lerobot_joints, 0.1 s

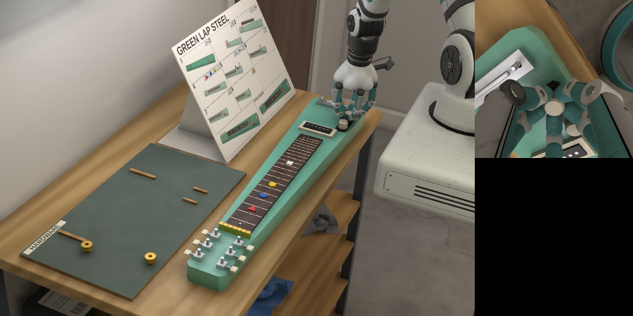R joints 50 43 112 0 19 -139, 382 -379 66, 6 -7 -100, 0 100 -7, 17, tips 0 -16 147, 16 -6 146, 10 13 146, -9 13 146, -15 -5 146. Torso joints 811. Base. Camera -56 1243 976, 35 -77 -54, -90 -44 4
{"j1.pos": 49.6, "j2.pos": 43.2, "j3.pos": 112.3, "j4.pos": 0.0, "j5.pos": 19.1, "j6.pos": -139.5, "grip.pos": 11, "thumb_x.pos": 0.0, "thumb_y.pos": -16.3, "thumb_z.pos": 146.9, "index_x.pos": 15.7, "index_y.pos": -6.1, "index_z.pos": 146.1, "middle_x.pos": 10.1, "middle_y.pos": 13.1, "middle_z.pos": 146.1, "ring_x.pos": -9.3, "ring_y.pos": 13.3, "ring_z.pos": 146.4, "little_x.pos": -15.4, "little_y.pos": -5.3, "little_z.pos": 146.1, "t1.pos": 811.1, "forward.pos": 0.0, "left.pos": 0.0, "turn_left.pos": 0.0}

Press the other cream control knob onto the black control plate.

{"j1.pos": 49.6, "j2.pos": 43.8, "j3.pos": 112.1, "j4.pos": 0.1, "j5.pos": 18.8, "j6.pos": -139.6, "grip.pos": 1, "thumb_x.pos": 0.0, "thumb_y.pos": -8.5, "thumb_z.pos": 142.8, "index_x.pos": 6.7, "index_y.pos": -2.1, "index_z.pos": 141.1, "middle_x.pos": 4.1, "middle_y.pos": 5.1, "middle_z.pos": 141.1, "ring_x.pos": -3.5, "ring_y.pos": 4.5, "ring_z.pos": 141.5, "little_x.pos": -6.3, "little_y.pos": -3.0, "little_z.pos": 141.1, "t1.pos": 811.2, "forward.pos": 0.0, "left.pos": 0.0, "turn_left.pos": 0.0}
